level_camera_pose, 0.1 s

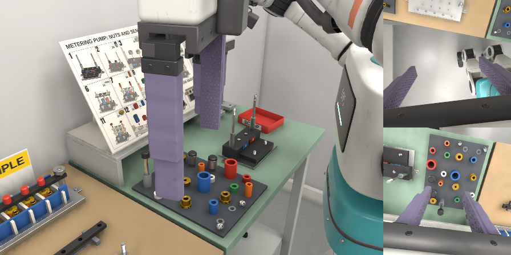R 42 313 708, 0 100 0, -57 0 -82, 66. L 2 184 303, 0 100 0, 31 0 95, 128. Base. Camera 549, 0 47 88, 100 0 0
R511578427500600500443500418066 L501546326500600500531500595128 B500500500

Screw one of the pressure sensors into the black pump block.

R507588433500600500444500417040
